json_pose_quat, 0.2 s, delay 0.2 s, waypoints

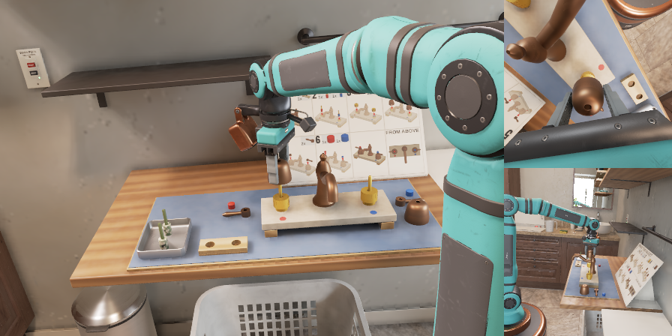R 600 145 910, 0 0 -100, -84 54 0, 55. Camera -289 292 1364, 90 -8 -44, -14 -99 -9
{"arm": {"position": [0.600, 0.145, 0.910], "rotation": [0.001, -0.478, 0.878, -0.001], "gripper": 0.055}}

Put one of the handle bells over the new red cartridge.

{"arm": {"position": [0.601, 0.145, 0.868], "rotation": [0.001, -0.474, 0.880, -0.001], "gripper": 0.045}}
